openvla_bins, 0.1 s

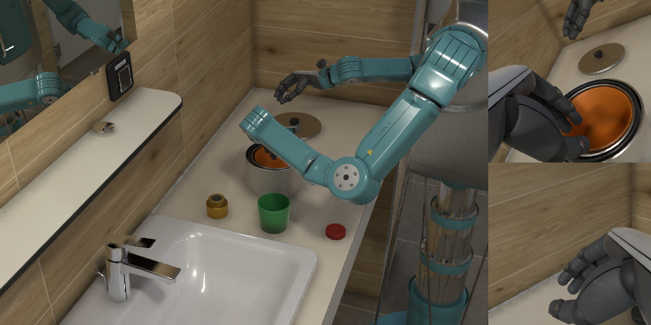R 111 -194 1930, -74 67 10, -35 -50 79, 19, tips 15 30 124, 21 64 125, 4 64 125. L 75 -29 1710, 24 69 69, 19 66 -73, 15, tips 15 -32 124, 21 -62 126, 4 -62 125. Base. Camera 1960, -3 -83 -55

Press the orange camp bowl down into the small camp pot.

128 128 128 128 128 128 50 128 128 128 128 128 128 128 128 128 124 128 132 121 140 147 41 128 128 128 128 128 128 128 128 128 128 128 128
